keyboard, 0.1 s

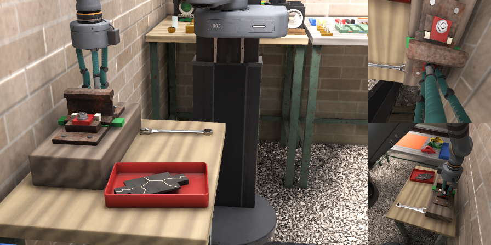R -238 380 1147, 0 100 1, -67 1 -74, 29. Base. Camera 521, 0 37 93, 100 1 0

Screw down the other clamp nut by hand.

> q3 x18
